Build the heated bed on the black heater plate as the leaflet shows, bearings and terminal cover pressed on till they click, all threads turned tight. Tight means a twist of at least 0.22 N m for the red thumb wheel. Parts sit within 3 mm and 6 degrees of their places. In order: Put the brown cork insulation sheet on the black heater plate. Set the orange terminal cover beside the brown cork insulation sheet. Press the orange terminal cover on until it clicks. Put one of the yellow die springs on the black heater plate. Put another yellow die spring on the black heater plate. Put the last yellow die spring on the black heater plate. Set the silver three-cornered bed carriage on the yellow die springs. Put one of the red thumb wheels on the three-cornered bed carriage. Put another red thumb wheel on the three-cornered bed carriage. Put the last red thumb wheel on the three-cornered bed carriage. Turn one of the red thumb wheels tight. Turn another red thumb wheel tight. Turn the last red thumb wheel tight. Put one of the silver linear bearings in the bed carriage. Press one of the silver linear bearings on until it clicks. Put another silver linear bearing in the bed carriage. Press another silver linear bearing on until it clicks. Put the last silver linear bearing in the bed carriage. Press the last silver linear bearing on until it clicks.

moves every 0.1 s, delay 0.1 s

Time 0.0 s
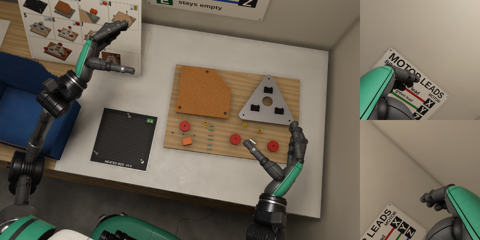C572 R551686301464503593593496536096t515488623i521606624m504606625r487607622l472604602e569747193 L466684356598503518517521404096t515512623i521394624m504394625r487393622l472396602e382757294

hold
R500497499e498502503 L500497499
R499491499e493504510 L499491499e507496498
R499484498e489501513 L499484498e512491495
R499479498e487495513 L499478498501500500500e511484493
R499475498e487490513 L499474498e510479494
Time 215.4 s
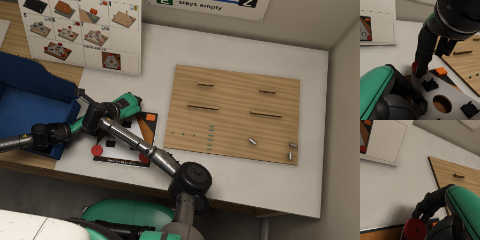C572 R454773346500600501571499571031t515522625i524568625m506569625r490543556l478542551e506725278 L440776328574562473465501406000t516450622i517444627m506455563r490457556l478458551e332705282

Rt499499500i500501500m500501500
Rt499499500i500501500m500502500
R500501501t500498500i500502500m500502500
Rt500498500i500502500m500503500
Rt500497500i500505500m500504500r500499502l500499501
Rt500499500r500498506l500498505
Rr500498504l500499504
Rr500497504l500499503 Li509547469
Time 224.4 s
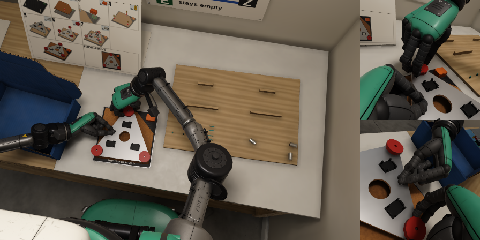C572 R454774346501600500401501486031t514523624i524569625m506570625r490540562l479540556e518707287 L440776328574562473465501406000t516450622i517444627m506455563r490457556l478458551e332705282

R500501502500548501500r500500497l500500498
R500501501500542501500
R500501501500540500500r500501497l500501498e515501489
R500501501500540500500
R500501501500540501500
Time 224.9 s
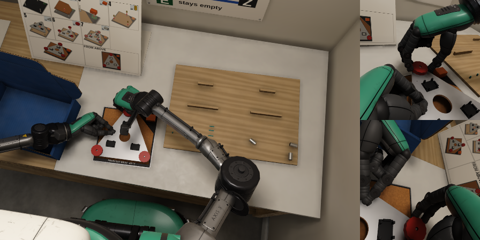C572 R454774346501600499422501563031t514523624i524569625m506569625r491541558l479540553e534706278 L440776328574562473465501406000t516450622i517444627m506455563r490457556l478458551e332705282

R500502501500542500500r499501499l500501499
R500501502500548499500
R500501502500554499500
R500501502500557499500i498493498r500502499
R500501502500558499500e456519511
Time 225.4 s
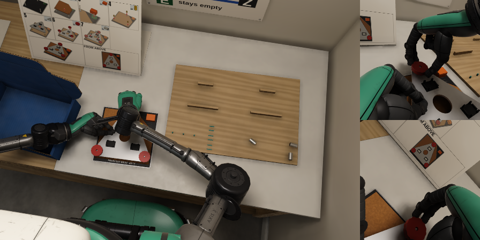C572 R454774346499600500497500600031t514523624i524569625m506569625r490542556l478542551e529715276 L440776328574562473465501406000t516450622i517444627m506455563r490457556l478458551e332705282

R501501502500558499500
R501501502500553499500
R501501501499532499500
R501501501499512498500
hold
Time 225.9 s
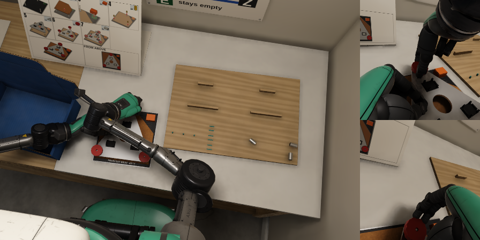C572 R454774346499600501571500571031t514523625i523569625m506569625r490543556l478542551e507723280 L440776328574562473465501406000t516450622i517444627m506455563r490457556l478458551e332705282

hold
Rt502511498i500496499m500495499
Rt500503500i500499500m500499500
Rt500499500i500501500m500501500
Rt500499500i500501500m500502500
R500501501t500499500i500502500m500502500 Li509547469
Rt500498500i500503500m500503500
Rt500497500i500503500m500504500
hold
